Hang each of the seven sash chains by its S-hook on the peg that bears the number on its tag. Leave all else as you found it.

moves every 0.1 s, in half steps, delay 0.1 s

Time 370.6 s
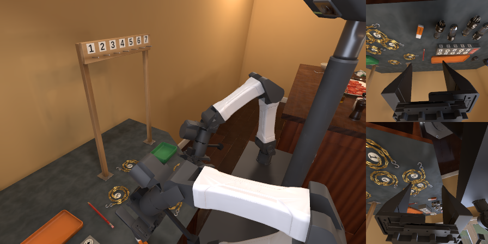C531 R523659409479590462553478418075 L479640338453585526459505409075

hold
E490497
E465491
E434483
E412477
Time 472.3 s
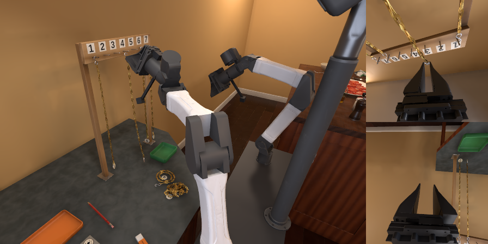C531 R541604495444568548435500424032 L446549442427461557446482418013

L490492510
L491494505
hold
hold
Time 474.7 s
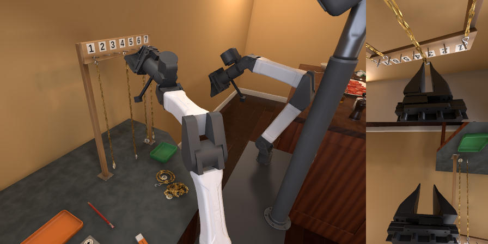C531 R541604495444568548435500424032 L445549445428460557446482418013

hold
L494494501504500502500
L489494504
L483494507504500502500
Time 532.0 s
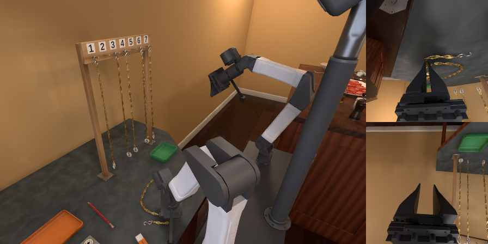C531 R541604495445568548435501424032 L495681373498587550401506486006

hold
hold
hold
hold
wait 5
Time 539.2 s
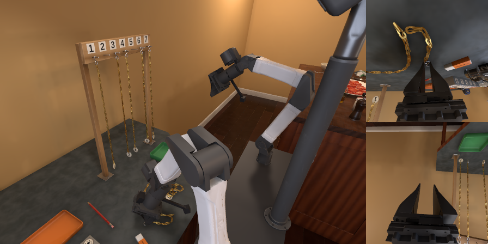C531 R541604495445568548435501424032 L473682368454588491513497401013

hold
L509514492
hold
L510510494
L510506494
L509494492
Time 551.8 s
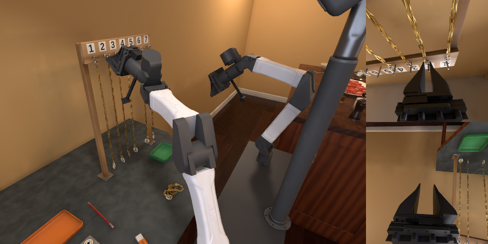C531 R541604495445568548435501424032 L430550439422463550448495415013

hold
hold
hold
hold
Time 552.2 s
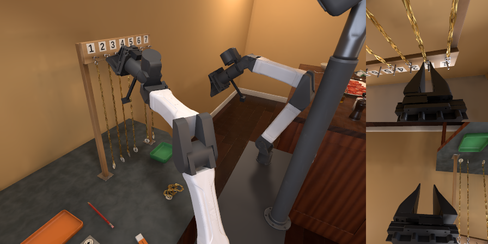C531 R541604495445568548435501424032 L430550439422463550448495415013

hold
hold
hold
L498504501500500500519
hold
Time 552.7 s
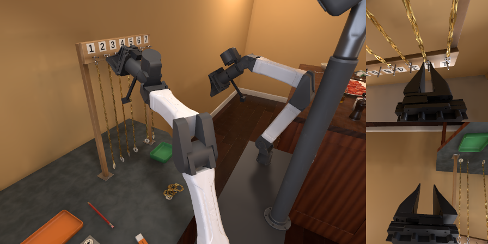C531 R541604495445568548435501424032 L430550439422463550448495415013

hold
hold
hold
hold
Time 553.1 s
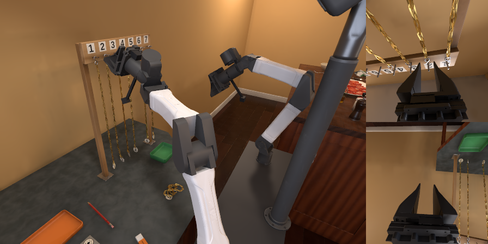C531 R541604495445568548435501424032 L430550439422463550448495415032

hold
R499504494497500499500
R496510489495500499497 L500504500
R489520476492500498500 L507506496
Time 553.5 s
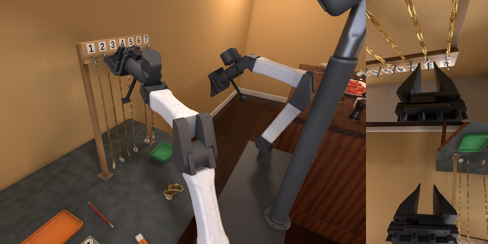C531 R541604495445568548435500424032 L430550439422463550448495415032

R482534460489498497500 L510508490499502498500
R473550437484496496500 L526506481496502498500
R466562420480496493500 L541502472496504498500
R459568408482496492500 L554504457494506497500
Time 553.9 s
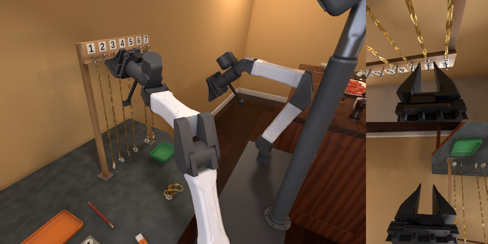C531 R537610488445572542436496423029 L432553438422465551447494415032

R453574402482496489497 L559514443487508494500
R451576399484496488497 L557528426482508489500
R450578397484496488500 L549542412477506483500
R455578397488496486500 L538556406472504479500
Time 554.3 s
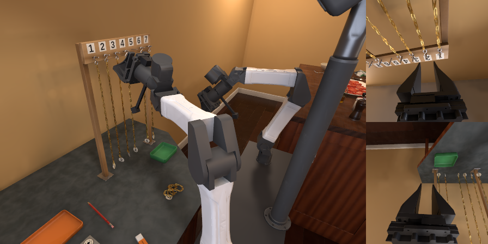C531 R528623469449580531438490422026 L442555427423472557443490418032

R455580397489498485500 L524566394470502476500
R455582397492500486500 L512572385471500473500
R455582397495500487500 L510572381471496470500
R457580398497502488497 L511568383475494468500
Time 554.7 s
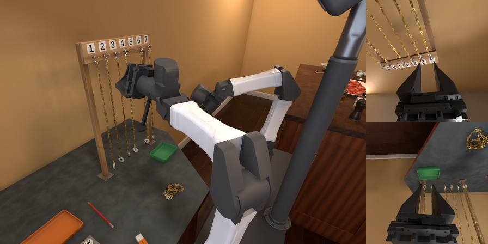C531 R518641446457587523438490422026 L447568404421498561440483422032

R454576395500504488500 L512570380476492466500
R456574403501504490500 L509570379479490464500
R460576415502506492500 L507570380481486463500
R469576430503506494500 L507570380484482461500
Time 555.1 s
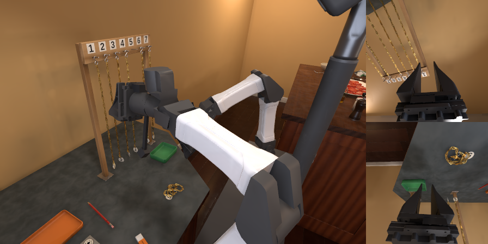C531 R510654429463590524436494423023 L449579383420522556441483421032

R476576447 L509570379487478457500
R485566465502502496500 L508568382489476458500
R492554479 L509564387494472457500
R494538490 L508552401497472463500
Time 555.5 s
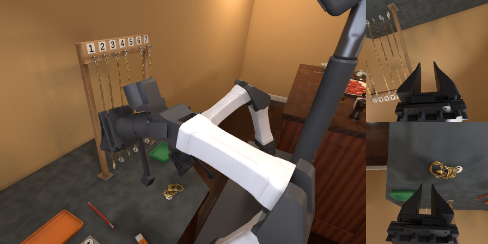C531 R505669417468591526434498425023 L449595357423552538451491413032

R495526496 L507542413500474468500
R500518500 L505530437501482478500
R503512501 L504522459503488485500
L502514476501492490500
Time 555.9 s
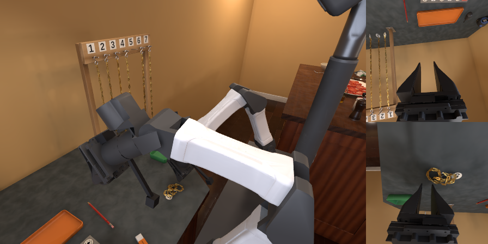C531 R504673417467591526434497425023 L450602342429566526464498407032

hold
hold
hold
R503518498503502501500
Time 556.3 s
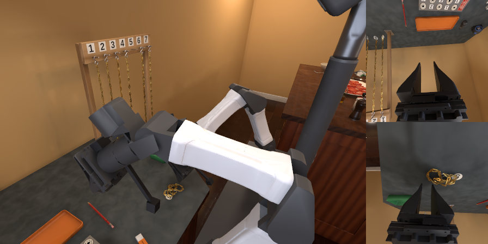C531 R504673417467591526434497425023 L451604339431568524467499406032

R507532496503504501500
R508534498503504501500
R504526500503504501500
R500518500
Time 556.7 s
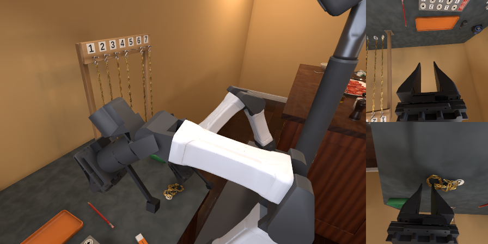C531 R505678416467590528432498427023 L451604339431568524467499406032

R500516500503502501500
R501516502503502501500
R503516501
R503516501
